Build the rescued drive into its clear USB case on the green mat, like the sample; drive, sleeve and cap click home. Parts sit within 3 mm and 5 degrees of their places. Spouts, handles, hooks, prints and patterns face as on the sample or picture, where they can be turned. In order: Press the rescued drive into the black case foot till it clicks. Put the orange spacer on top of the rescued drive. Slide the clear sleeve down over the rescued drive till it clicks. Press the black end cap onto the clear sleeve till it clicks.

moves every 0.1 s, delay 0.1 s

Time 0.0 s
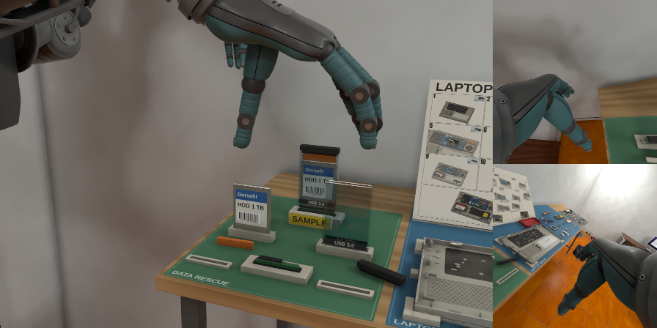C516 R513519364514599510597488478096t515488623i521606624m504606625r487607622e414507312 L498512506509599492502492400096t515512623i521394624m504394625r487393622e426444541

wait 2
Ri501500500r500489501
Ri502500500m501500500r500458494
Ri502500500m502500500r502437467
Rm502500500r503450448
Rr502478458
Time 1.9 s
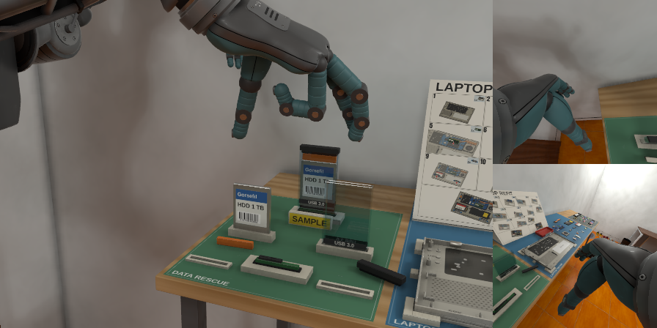C516 R512519376514594533598492481096t515488623i523606624m506606625r490540566e413506311 L498512506509599492502492400096t515512623i521394624m504394625r487393622e426444541

R493493534527498502500e496498496
R492490535530499504500e494500495
R490486534533500506500e494498495
R491480531536501507500e493496494
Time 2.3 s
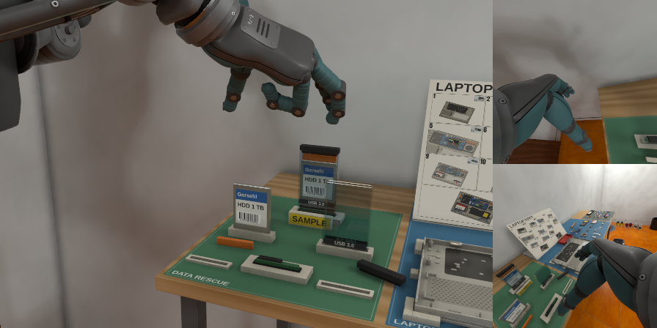C516 R509516393508574567599504484096t515488623i523606624m506606625r490540566e411505309 L498512506509599492502492400096t515512623i521394624m504394625r487393622e426444541

R492477526539503509500e493497494
R493473519541505512500e491498493
R497470511543507514500e491498493
R502468502544509516500e492499494
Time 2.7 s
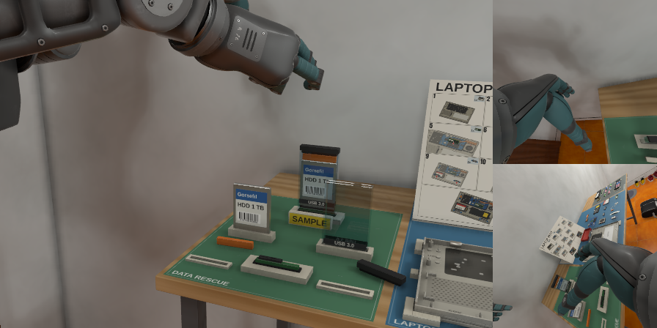C516 R505504405505527596595527488096t515488623i523606624m506606625r490540566e408503307 L498512506509599492502492400096t515512623i521394624m504394625r487393622e426444541

R506471493544510516500e492498494
R509476488541510513500e495495496
R512485482538512512500
R514489477539514515500
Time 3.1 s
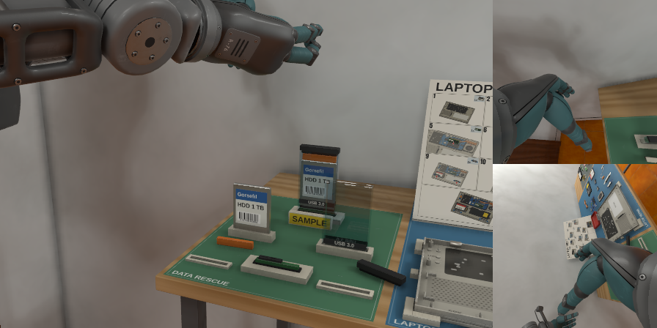C516 R507489403519466592585553502096t515488623i523606624m506606625r490540566e405502305 L498512506509599492502492400096t515512623i521394624m504394625r487393622e426444541

R515489479547513522500
R515492482556510527500
R514501483559508529500e509511507
R511513482559508529500e508510507
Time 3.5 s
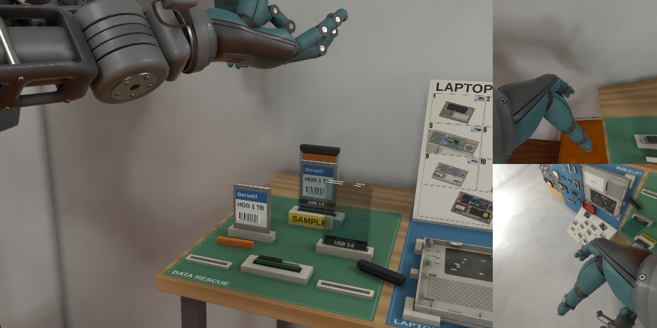C516 R515483392552428546567568531096t515488623i523606624m506606625r490540566e406503305 L498512506509599492502492400096t515512623i521394624m504394625r487393622e426444541

R508523482556510529500e508509507
R505533484553511528500e508509507
R500540488550512527500e507508506
R494543492547513526500e507509507
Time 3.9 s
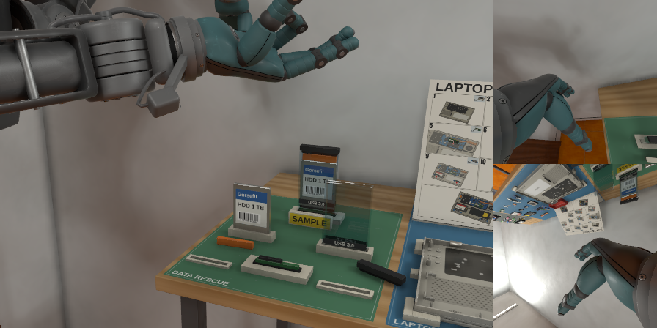C516 R520494382583449479548547574096t515488623i523606624m506606625r490540566e409507308 L498512506509599492502492400096t515512623i521394624m504394625r487393622e426444541

R489546496542514525500e507510508
R485545500538514523500e506509507
R482543502533515521500e506507507
R479540504529515520500e505507506
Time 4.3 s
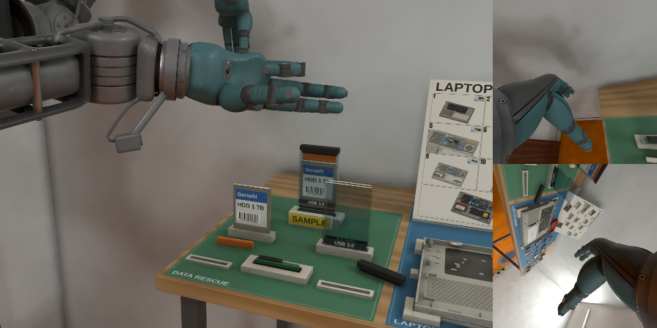C516 R517513379585500448551517584096t515488623i523606624m506606625r490540566e412511311 L498512506509599492502492400096t515512623i521394624m504394625r487393622e426444541

R477535505525514518500e504505505
R477530506521513516500e503505504
R479525506517512514500e503505504
R481521505513510512500e503504504
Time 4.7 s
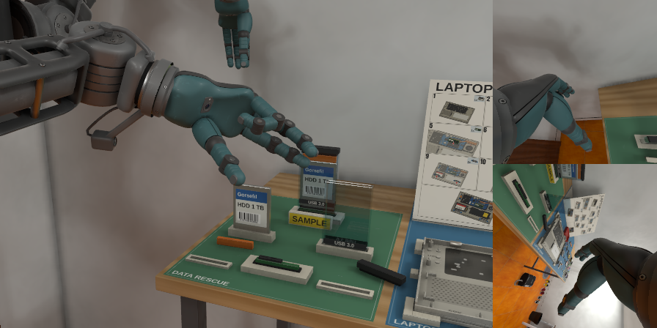C516 R505533380563551441568500573096t515488623i523606624m506606625r490540566e413514313 L498512506509599492502492400096t515512623i521394624m504394625r487393622e426444541

R484516504510508510500e502503503
R487511504508507508500e502502502
R491507503505505505500
R496504501
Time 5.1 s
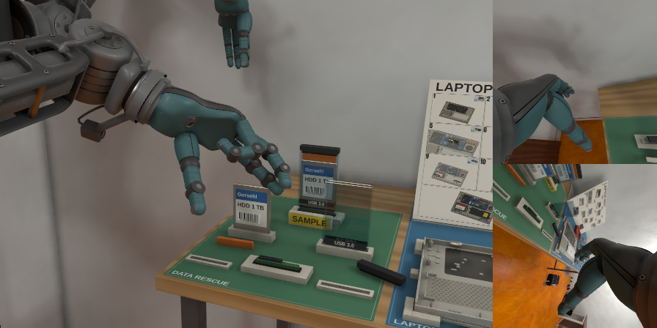C516 R497541382546569444577500563096t515488623i523606624m506606625r490540566e414516314 L498512506509599492502492400096t515512623i521394624m504394625r487393622e426444541

R499501500501501501500
hold
R500500500
hold
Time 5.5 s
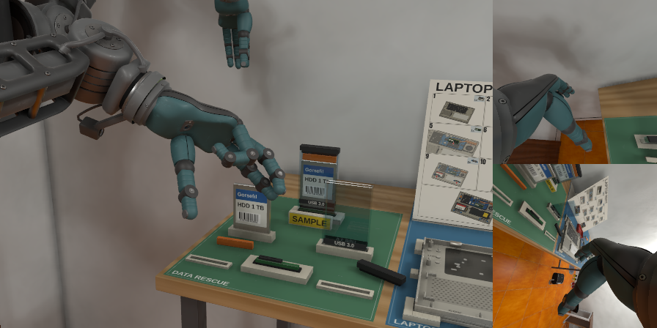C516 R496542383543571444579500561096t515488623i523606624m506606625r490540566e414516315 L498512506509599492502492400096t515512623i521394624m504394625r487393622e426444541

B500500502
B500499510
B500497524
B500496538
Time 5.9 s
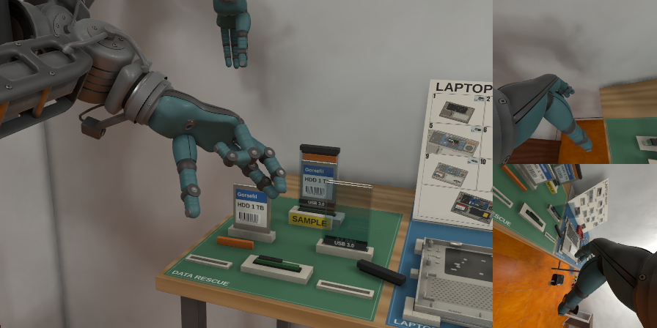C516 R497542384544571445578500562096t515488623i523606624m506606625r490540566e416516315 L497512507509599492503492400096t515512623i521394624m504394625r487393622e425444542

B500495551
B500494561
B499493568
R500500500 B498493572
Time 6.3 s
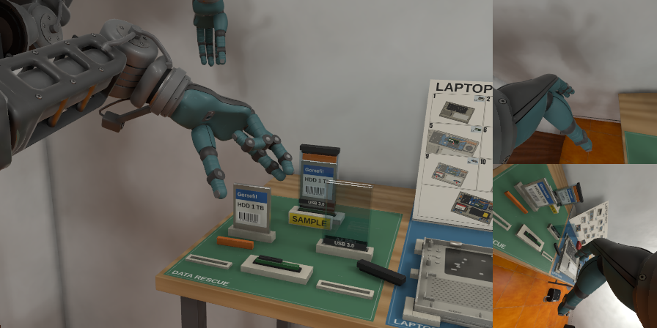C516 R502542404552571453566500575096t515488623i523606624m506606625r490540566e431516321 L481512525511599494520492402096t515512623i521394624m504394625r487393622e408444546

B499493572
B499493569
B498494563
B498495553
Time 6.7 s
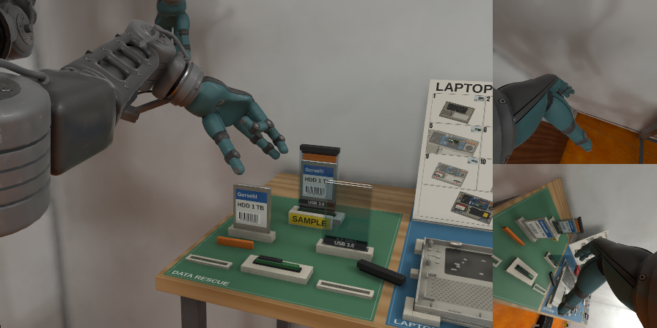C516 R504542429561571465549500587096t515488623i523606624m506606625r490540566e452516333 L457512543512599496541492409096t515512623i521394624m504394625r487393622e380444549

B498496541
B498497527
B499499513
hold
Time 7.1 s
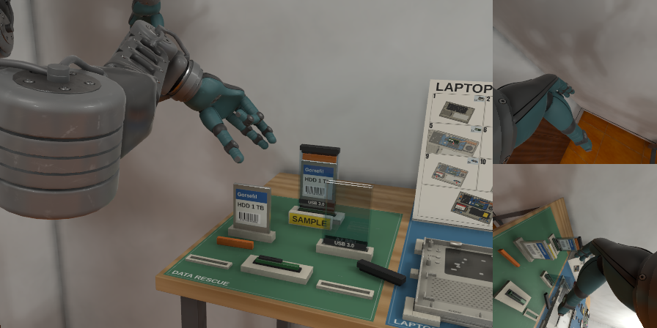C516 R502542442565571472539500592096t515488623i523606624m506606625r490540566e463516343 L443512551512599498550492414096t515512623i521394624m504394625r487393622e364444547

hold
hold
hold
hold
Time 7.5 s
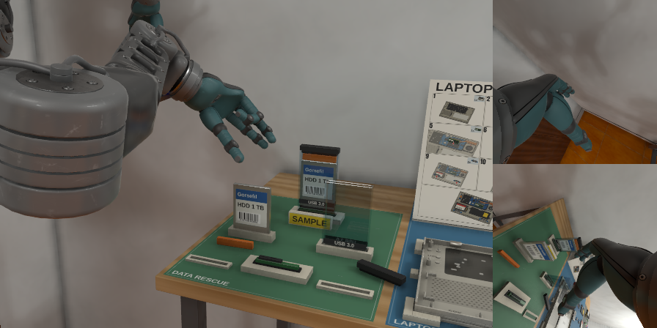C516 R502542443565571472539500592096t515488623i523606624m506606625r490540566e463516343 L443512551512599498551492414096t515512623i521394624m504394625r487393622e363444547

hold
R500508507t500503501i500496501m500496500
R499516514t500512501i500485501m500488500
R498522520500499501500m500488500
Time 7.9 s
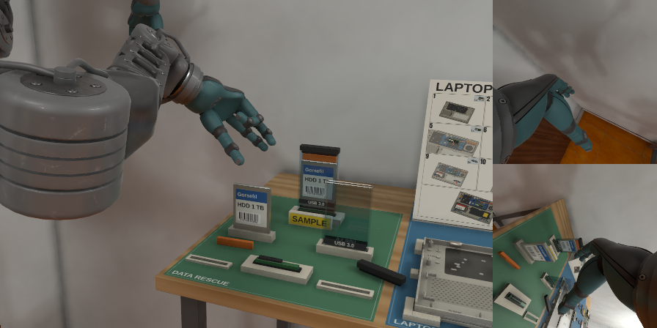C516 R502544444565571472539500592096t515488623i523604625m506605625r490540566e464517344 L443512551512599498551492414096t515512623i521394624m504394625r487393622e363444547

R499525522t500512500i501489500m500488500
R500527522t500511500i501489500m500488500
R499527520499500500500t500513500i500488500m500488500
R499525513t500513500i500489500m500488500
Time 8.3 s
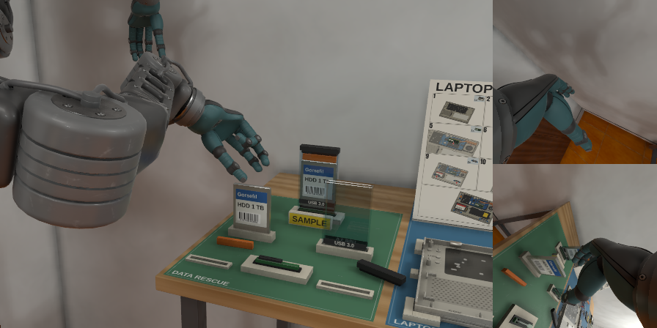C516 R501554453564572473538501592070t515504624i524587626m506589625r490540566e464522353 L443512551512599498551492414096t515512623i521394624m504394625r487393622e363444547

R499524505t500511500i500488500m500488500e498508504
R500522501t500510500i500488500m500488500
R500519500t500509500i500494500m500489500
R500513500t500509500i500495500m500495500
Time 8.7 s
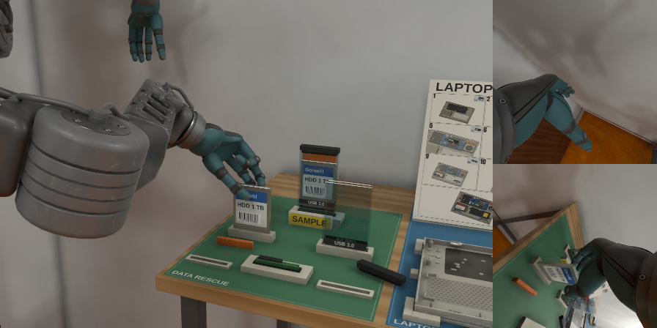C516 R501565456564571472539502592039t515518624i524571626m506574625r490540566e463526357 L443512551512599498551492414096t515512623i521394624m504394625r487393622e363444547

R500506500t500503500m500496500
R500503499t500504500
R500501500t500504499i499497499m500496499
R500500500t500501500i500499500m500499500
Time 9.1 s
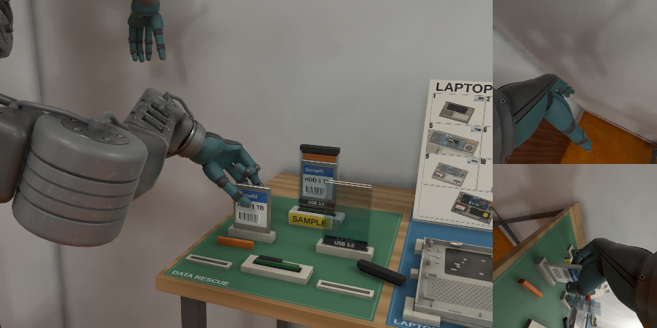C516 R501569456564571472538501592025t515526624i524566626m506566625r490540566e462528356 L443512551512599498551492414096t515512623i521394624m504394625r487393622e363444547

Rt500501500
Rt500503500i500496500m500496500
Rt500504500i500494500m500495500
Rt500504500i500494500m500495500
Rt500504500i500495500m500495500
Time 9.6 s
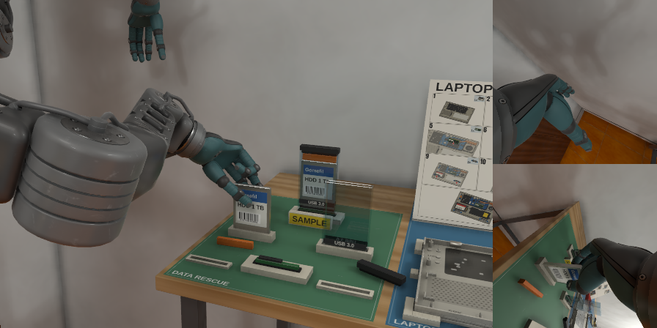C516 R501568456564571472538501592017t515530624i524562625m506562625r490540566e462528356 L443512551512599498551492414096t515512623i521394624m504394625r487393622e363444547

Rt500504500i500494500m500495500
Rt500504500i500494500m500495500
Rt500504500i500494500m500495500
Rt500504500i500497500m500495500
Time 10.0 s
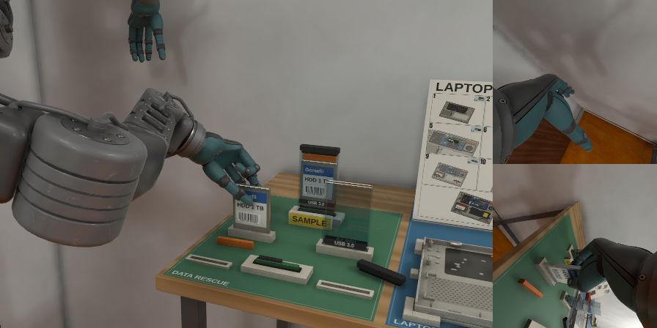C516 R501568456564571472538501592007t515534624i524555626m506556625r490540566e462528356 L443512551512599498551492414096t515512623i521394624m504394625r487393622e363444547

Rt500504499i499496499m500499499
Rt501512496i498493497m500496497r500500498
Rt502520492i497490495m500493495r500500497
Rt502521491i497489495m499491495r500500497
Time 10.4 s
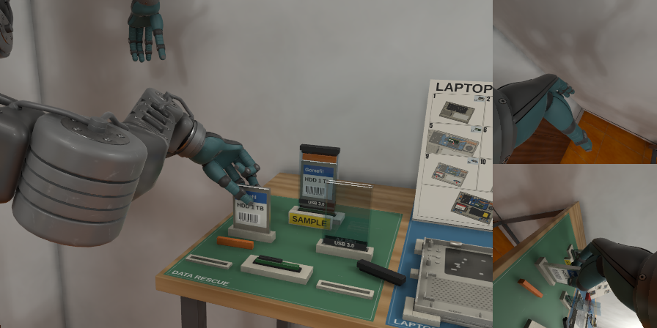C516 R501568456564571472538501592003t515536624i524554626m506554625r490540565e462528356 L443512551512599498551492414096t515512623i521394624m504394625r487393622e363444547

Rt502521492i497487495m499491496r500500497
Rr500500497
Rr500500497
Rr500500497
hold
R500498500i497488495r500501497
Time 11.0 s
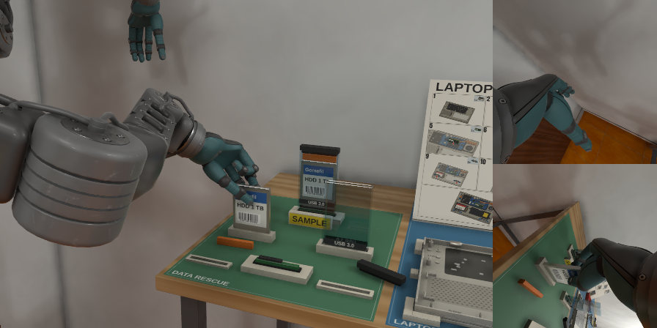C516 R501568456564571472538501592002t515536624i524553626m506553625r490540560e462528356 L443512551512599498551492414096t515512623i521394624m504394625r487393622e363444547

R500490500
R501481498
R504476487501499500500r500501499
R508476474
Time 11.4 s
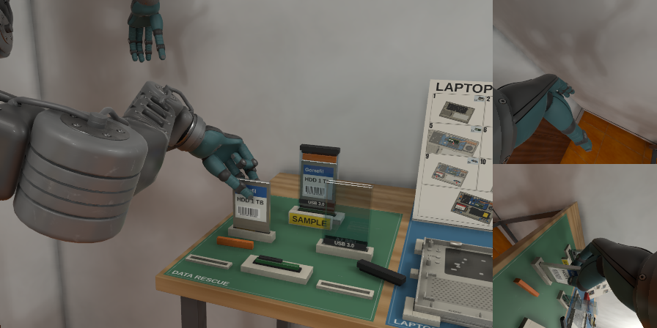C516 R501564456564571472538501592002t515536624i524553626m506553625r490541557e463527356 L443512551512599498551492414096t515512623i521394624m504394625r487393622e363444547

R511486461502499499500e494489459
R513496454502499499500e488493450
R514501452502499499500e484494451
R513502456502499499500
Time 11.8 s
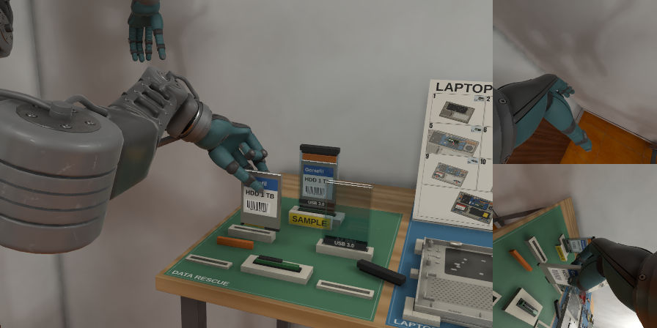C516 R506558441566571476537498593002t515537624i524553626m506553625r490542556e461523339 L443512551512599498551492414096t515512623i521394624m504394625r487393622e363444547

R510501466
R507501477501500499500
R504501487
R502500494500500500500
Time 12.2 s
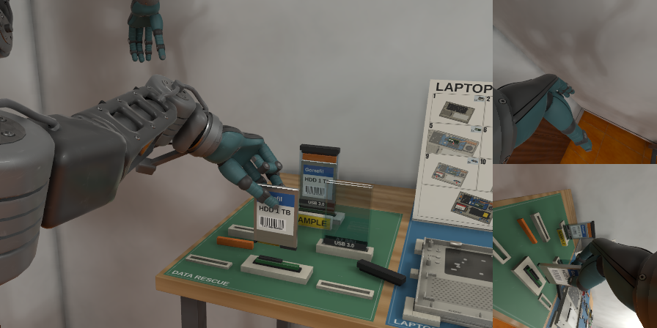C516 R510559427567571478536496593002t515537624i524553626m506553625r490542556e454521325 L443512551512599498551492414096t515512623i521394624m504394625r487393622e363444547

R501499498
hold
hold
Rr500498502
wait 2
Rr500498501
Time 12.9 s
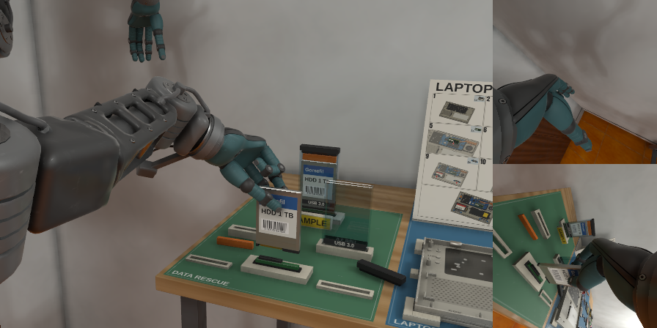C516 R511559424567571478536495593002t515537624i524553626m506553625r490540558e453521323 L443512551512599498551492414096t515512623i521394624m504394625r487393622e363444547

Rr500498501
Rr500498501
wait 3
R500501500
R500503501
R500505501499499500500
R500506501498499501500
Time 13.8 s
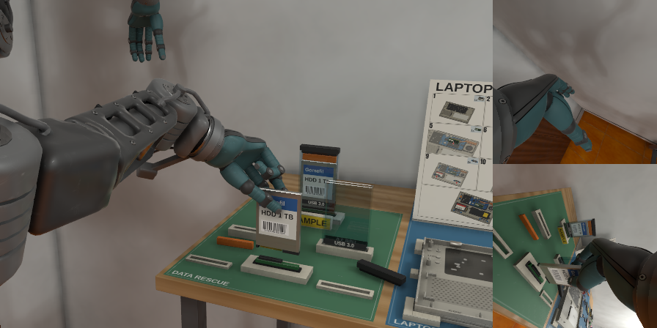C516 R511560425567571478535496593002t515537624i524553626m506553625r490538559e453521323 L443512551512599498551492414096t515512623i521394624m504394625r487393622e363444547

R500506500
R500505500
R500505500
R500505500
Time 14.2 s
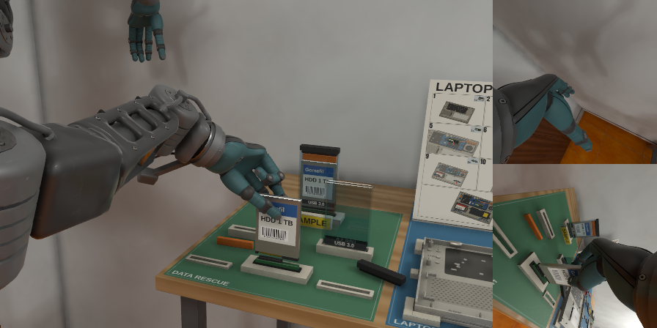C516 R511562425566571477535497594002t515537624i524553626m506553625r490538559e453522324 L443512551512599498551492414096t515512623i521394624m504394625r487393622e363444547

R500505500
R500503500499500500500
hold
R500501500500500500500
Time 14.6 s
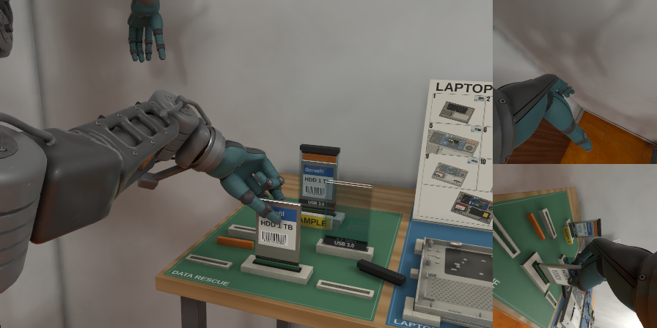C516 R511564425566571477535498594002t515537624i524553626m506553625r490538559e453523324 L443512551512599498551492414096t515512623i521394624m504394625r487393622e363444547

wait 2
R499503500
R499506499
R498509499
R497511499
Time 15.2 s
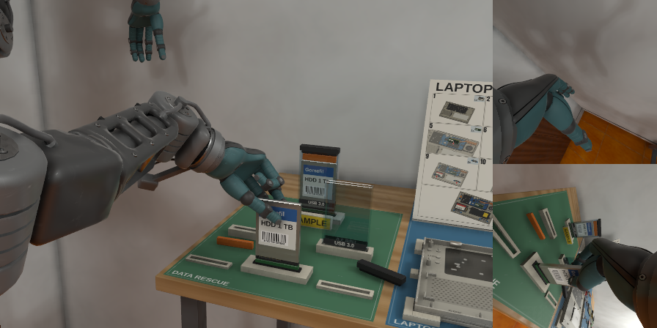C516 R511564425567571477535497594002t514537624i523553626m506553625r490538559e453523324 L443512551512599498551492414096t515512623i521394624m504394625r487393622e363444547

hold
hold
hold
R500504499t503511497i499494498m500495498r500499501
R501500500t501500500i500499500m500499500r500500499
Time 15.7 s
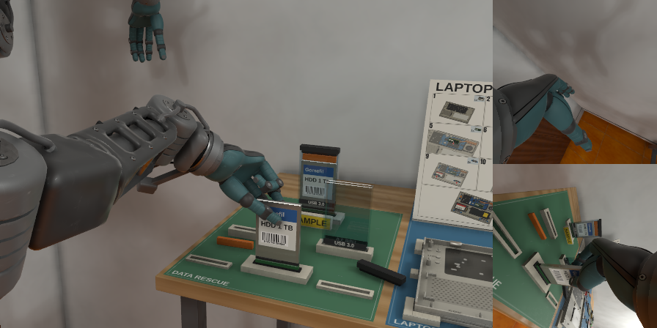C516 R510565425567570477535497594001t512537624i523553626m506553625r490538559e453524324 L443512551512599498551492414096t515512623i521394624m504394625r487393622e363444547

R501500500t500498500i500502500m500502500r500501500
R501498500t500496500i500504500m500504500r500501500
R501490500t500493500i500512500m500510500r500501502e503491499
R500479500t501493500i500510499r500501504
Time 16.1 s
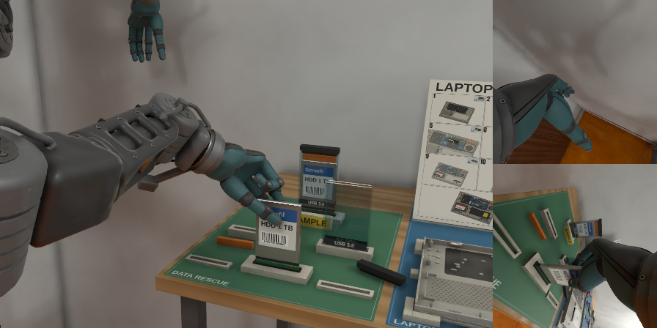C516 R511564425566571477535498594007t513534624i524555626m506556625r490538559e453523324 L443512551512599498551492414096t515512623i521394624m504394625r487393622e363444547

R498471503502499503500t502498500i500506499m500505500r500501505
R495468507505499506500t502501500i500501500r500501504
R492478511507499510500i500499500
R490491514509498513500r500501501
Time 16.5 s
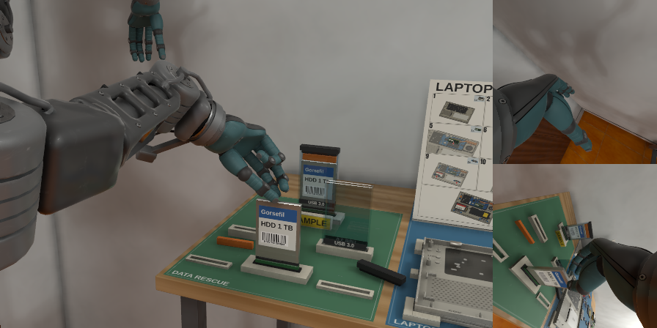C516 R510553426563575480534496594020t514529624i524564625m506563625r490539564e455518324 L443512551512599498551492414096t515512623i521394624m504394625r487393622e363444547

R490498515510497514500
R489499516510497514500r500500501
R489499516510497514500
R489499515510497514500
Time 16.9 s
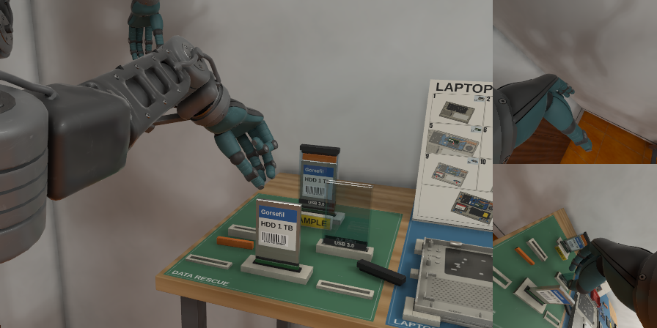C516 R504551433547588493532490594019t515530624i524563625m506563625r490540565e456517325 L443512551512599498551492414096t515512623i521394624m504394625r487393622e363444547

R489500515510498514500
R490503515510498514500
R490513515510497514500
R490525514510497513500e497514503
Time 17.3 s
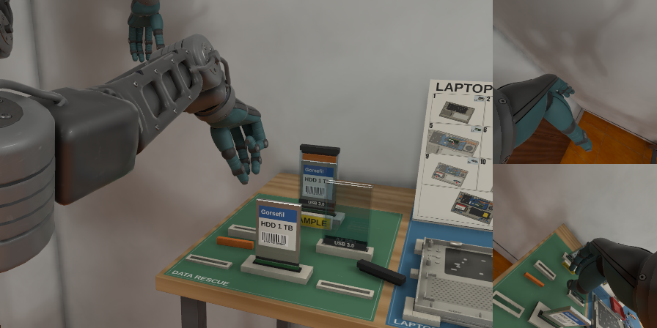C516 R499552440527596508531483593019t515530624i524563625m506563625r490540566e456519327 L443512551512599498551492414096t515512623i521394624m504394625r487393622e363444547

R492538511508498510500e495517502
R495545507505499506500
R497541503
R499532501501500501500
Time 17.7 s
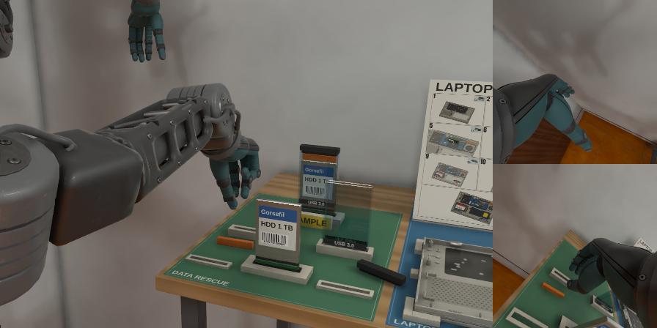C516 R495567446512597520532477592019t515530624i524563625m506563625r490540566e454527328 L443512551512599498551492414096t515512623i521394624m504394625r487393622e363444547

R500521500
R500512500
R500506500
R500504500
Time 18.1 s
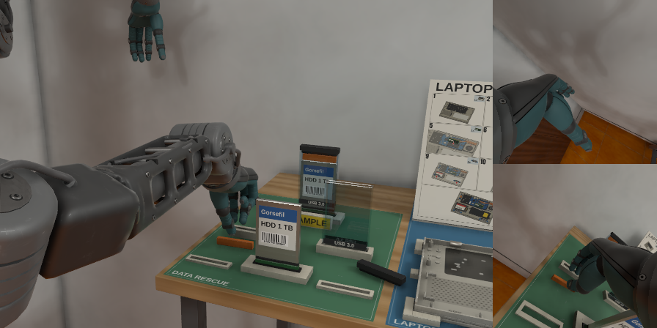C516 R494577446511597521532477592019t515530624i524563625m506563625r490540566e452531328 L443512551512599498551492414096t515512623i521394624m504394625r487393622e363444547

hold
hold
hold
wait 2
R500506500
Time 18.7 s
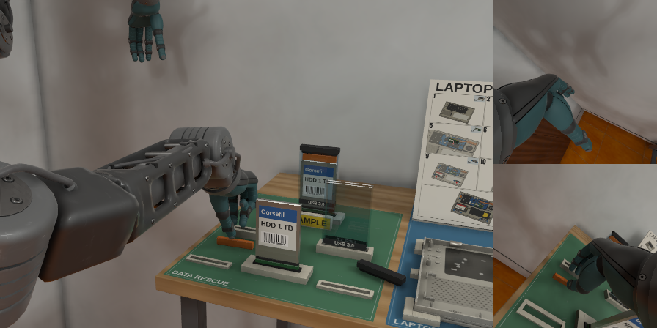C516 R494578446511597521532477592019t515530624i524563625m506563625r490540566e452532329 L443512551512599498551492414096t515512623i521394624m504394625r487393622e363444547

R500512499500499499500
R500513499
R500510500
R500507500
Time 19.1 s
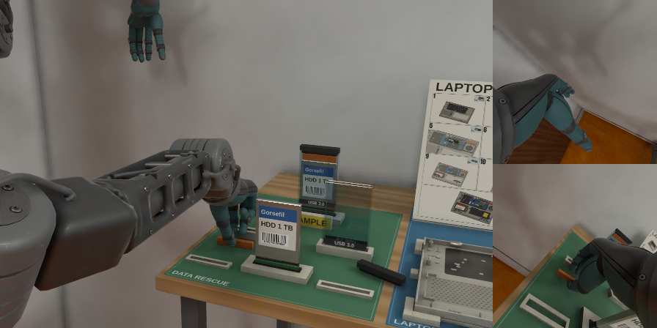C516 R494582446512597521531477592019t515530624i524563625m506563625r490540566e451533329 L443512551512599498551492414096t515512623i521394624m504394625r487393622e363444547

R500504500
hold
hold
Rt500504500i500496500m500495500
R500500500
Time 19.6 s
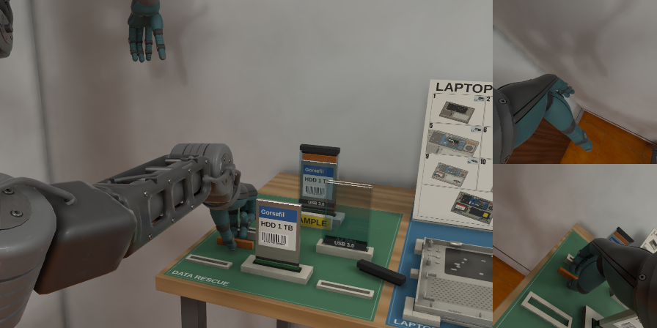C516 R494583446512597521531477592018t515530624i524563625m506563625r490540566e451534329 L443512551512599498551492414096t515512623i521394624m504394625r487393622e363444547

Rt500504500i500495500m500495500
Rt500504500i500495500m500494500
Rt500504500i500495500m500495500
Rt500504500i500495500m500494500
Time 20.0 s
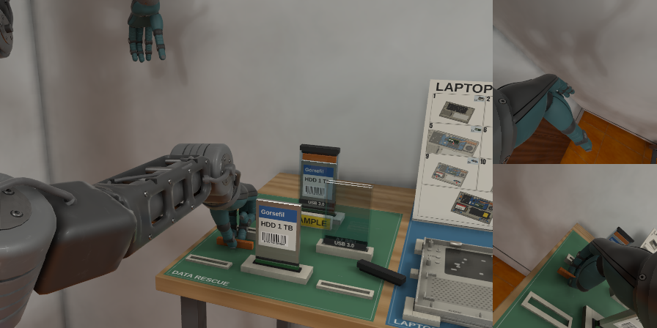C516 R494583446512597521531477592008t515535624i524558625m506557626r490540566e451534329 L443512551512599498551492414096t515512623i521394624m504394625r487393622e363444547

Rt499500500i500497500m500499499
Rt500506498i499498499m500497498r500500499
R500500500t501512496i499496498m499495497r500500497
Rt502516494i499494497m499493496
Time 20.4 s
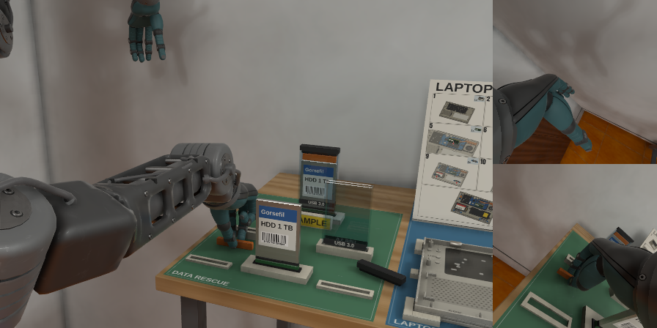C516 R494583446512597521531477592004t515536624i524555626m507555625r490540566e451534329 L443512551512599498551492414096t515512623i521394624m504394625r487393622e363444547

Rt502514495r500500497
Ri498493497r500500497
Rm500493497
R500498500r500500497
R500491500
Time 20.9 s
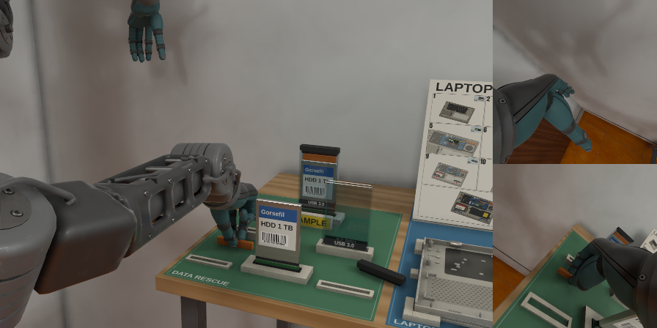C516 R494583446512597521531477592002t515537624i524555625m506554625r490540561e451534329 L443512551512599498551492414096t515512623i521394624m504394625r487393622e363444547

R500481500r500501497
R501468498499500500500
R504458496498500501500
R508455491497500501500r500501499e508475495
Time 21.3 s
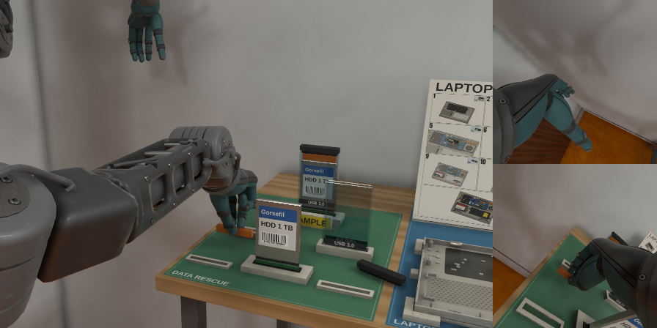C516 R494577446512597521531477592002t515537624i523555625m507554625r490541558e452531328 L443512551512599498551492414096t515512623i521394624m504394625r487393622e363444547

R513457485496501501500e507473494
R518463478495501502500
R522470472493502503500r500501499
R525479469492502504500
